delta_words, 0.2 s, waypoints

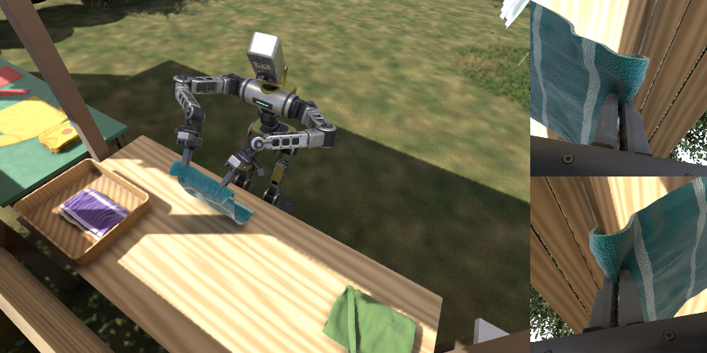R -280 801 749, -16 63 -76, 35 75 56, 4. L -116 800 646, -59 64 -50, -35 -76 -55, 5. Base. Camera 1936, 4 75 66, 100 -6 0

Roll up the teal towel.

R left 10 up 25 near 14 tipnear 4 tipleft 3 open 1 L left 8 up 25 near 15 tipnear 4 tipleft 3 open 1 B500500500
